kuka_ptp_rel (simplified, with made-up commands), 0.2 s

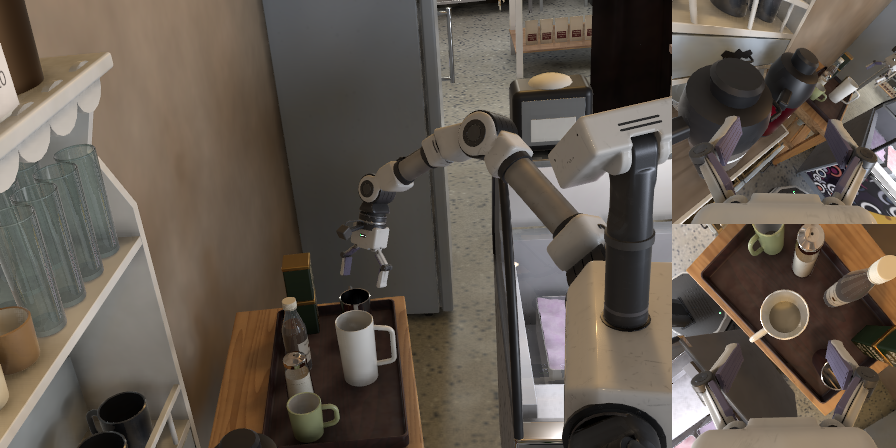R joints 134 43 75 -6 -54 -93, 594 -504 1107, 18 36 -92, 90 -44 0, 96. L joints 145 51 124 87 -29 36, 540 274 1152, 61 -70 -37, -56 -71 43, 96. Torso joints 784. Camera 134 1025 2081, 28 -85 -46, -96 -25 -12

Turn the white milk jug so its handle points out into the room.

END
